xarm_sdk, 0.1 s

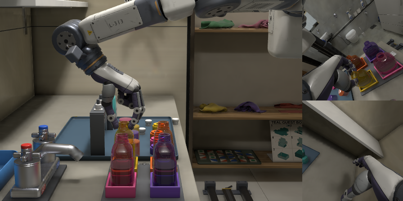R 569 -258 393, 0 0 -100, 100 0 0, 96, tips 15 -12 123, 21 106 124, 4 106 125, -13 107 122, -28 104 102. L 477 476 123, -4 -3 -100, 99 16 -5, 16, tips 15 -30 124, 24 -62 125, 6 -59 125, -10 -43 56, -21 -42 51. Base. Camera 244 1483 377, 16 -97 -19, -99 -17 0
right.set_servo_cartesian([568.8, -258.0, 393.5, 180.0, 0.0, 90.0])
right.set_gripper_position(850)
right.move_thumb(15.0, -12.0, 123.1)
right.move_index(21.1, 105.6, 124.2)
right.move_middle(4.0, 106.3, 125.3)
right.move_ring(-12.5, 106.7, 121.6)
right.move_little(-28.1, 104.4, 102.2)
left.set_servo_cartesian([476.5, 475.9, 123.5, -177.4, 1.0, 99.5])
left.set_gripper_position(144)
left.move_thumb(15.4, -29.5, 123.8)
left.move_index(24.3, -62.3, 125.1)
left.move_middle(6.2, -59.3, 124.8)
left.move_ring(-9.9, -43.1, 55.9)
left.move_little(-21.4, -41.6, 51.1)
base.move(0.0, 0.0, 0.0)

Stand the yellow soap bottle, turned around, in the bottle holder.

right.set_servo_cartesian([568.9, -258.1, 393.4, 180.0, 0.0, 90.0])
right.move_thumb(14.9, -12.0, 123.1)
left.set_servo_cartesian([476.5, 475.7, 122.9, -177.4, 1.0, 99.5])
left.set_gripper_position(193)
left.move_thumb(15.4, -26.5, 123.8)
left.move_index(24.3, -66.3, 125.1)
left.move_middle(6.2, -63.3, 124.8)
left.move_ring(-10.0, -43.4, 55.7)
left.move_little(-21.0, -41.6, 51.1)
base.move(0.0, -0.1, 0.0)
